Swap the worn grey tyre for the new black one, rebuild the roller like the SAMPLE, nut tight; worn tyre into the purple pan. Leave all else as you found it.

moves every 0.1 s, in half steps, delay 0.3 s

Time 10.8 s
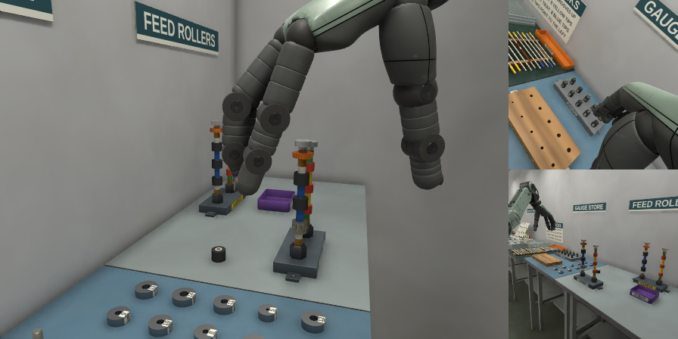C514 R516516312500600500400500492115t519487648i527625649m505626650r484626645e607511349

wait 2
Ri501500500m501500500r500488501
Ri502500500m502500500r500451492
Ri503500500m502500500r502431465
Rm502500500r503444438
Rr504476447
hold
Rr500499493
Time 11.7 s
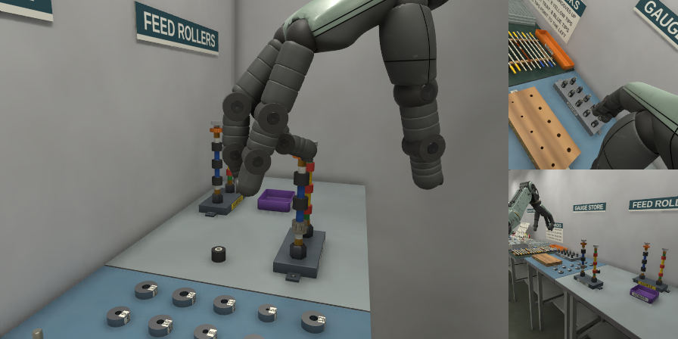C514 R516516312500600500400500492115t519487648i530625649m507626650r484560621e607511349

Ri500499500r500500498
R503496516500504500500t500504501i500494501m500496500
R509490541500510500500t500507501i500491501m500493500
R514484567500518500500t500509501i500490500m500490500
R518478585500522500500t500510500i500490500m500490500
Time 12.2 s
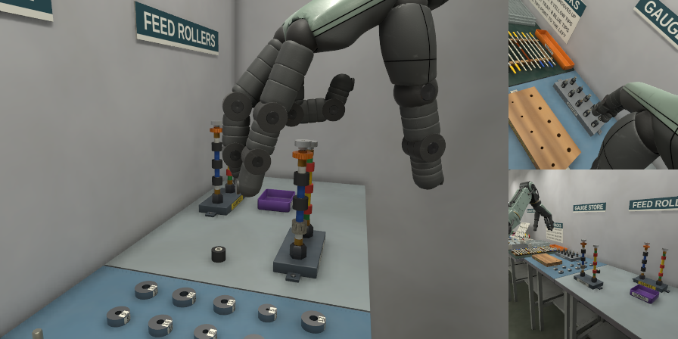C514 R516516313500600500400500492115t519487648i530624649m508626650r487548580e607511349

R520476597500526500500t500510500i500490500m500490500
R522478600500526498500t500510500i500490500m500490500
R522484600502526498500t500510500i500490500m500489500
R522488600502526498500t500511500i500490500m500489500
R521492602502528498500t500511500i500489500m500489500
